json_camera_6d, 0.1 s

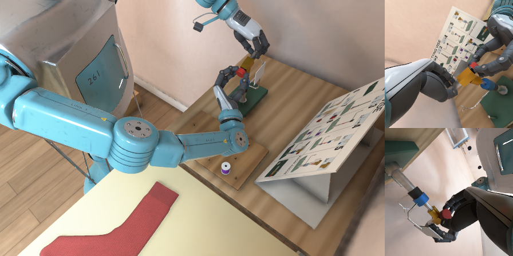R 144 -162 804, 60 -78 17, -77 -51 38, 20, tips 12 29 124, 25 64 126, 6 64 125. L 191 -231 810, 44 46 77, -67 -40 62, 12, tips 16 -32 124, 25 -59 126, 6 -59 125. Base. Camera 1507, -7 -60 -79
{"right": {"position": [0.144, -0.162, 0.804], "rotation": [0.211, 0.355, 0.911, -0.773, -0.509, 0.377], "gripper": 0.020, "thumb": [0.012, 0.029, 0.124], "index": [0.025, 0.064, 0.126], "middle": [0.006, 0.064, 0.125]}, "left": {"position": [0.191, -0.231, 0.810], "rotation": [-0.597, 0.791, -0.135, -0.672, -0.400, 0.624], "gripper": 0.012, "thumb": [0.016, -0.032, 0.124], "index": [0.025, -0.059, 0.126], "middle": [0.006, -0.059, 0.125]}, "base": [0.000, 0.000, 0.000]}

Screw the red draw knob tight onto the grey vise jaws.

{"right": {"position": [0.143, -0.163, 0.803], "rotation": [0.212, 0.351, 0.912, -0.774, -0.510, 0.376], "gripper": 0.021, "thumb": [0.012, 0.028, 0.124], "index": [0.025, 0.065, 0.126], "middle": [0.006, 0.065, 0.125]}, "left": {"position": [0.191, -0.231, 0.811], "rotation": [-0.596, 0.791, -0.136, -0.672, -0.399, 0.623], "gripper": 0.000, "thumb": [0.020, -0.050, 0.118], "index": [0.023, -0.050, 0.122], "middle": [0.006, -0.051, 0.122]}, "base": [0.000, 0.000, 0.000]}
